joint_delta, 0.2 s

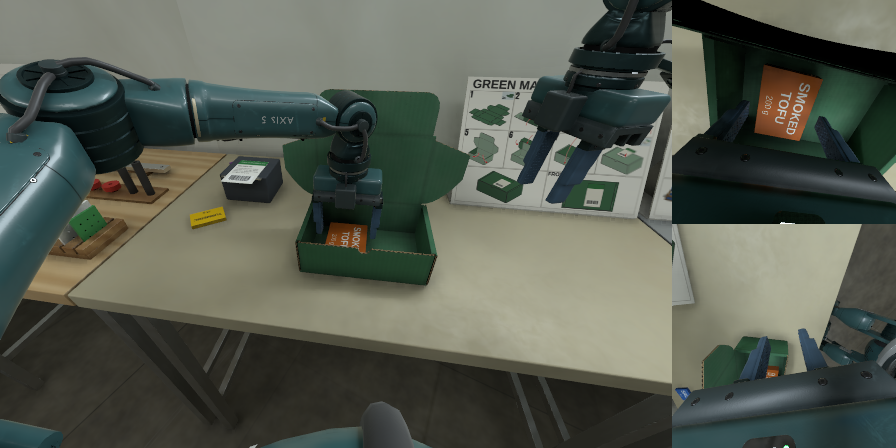R joints 136 38 -121 90 -55 91 -69, 466 -215 202, 0 1 -100, -93 -36 0, 40. L joints 107 17 -107 80 -72 82 -120, 509 53 56, 0 1 -100, 1 -100 -1, 92. Torso joints 342. Base. Head 9 38. Camera 114 13 382, 78 12 -62, 15 -99 0

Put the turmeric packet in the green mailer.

R500500500500500500501500 L535512524487524547487500 B500500500
